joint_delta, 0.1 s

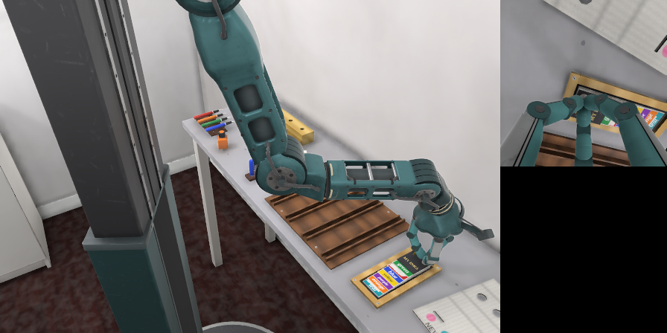R joints -1 10 77 15 -50 155, 497 27 39, 0 0 -100, -94 -33 0, 1, tips 0 -9 152, 8 4 153, -8 5 153. Torso joints 821. Base. Camera 151 -603 752, -5 81 -58, 100 2 -5

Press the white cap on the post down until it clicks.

R499501486503513496499t500503500i496498500m503498500 B500500500
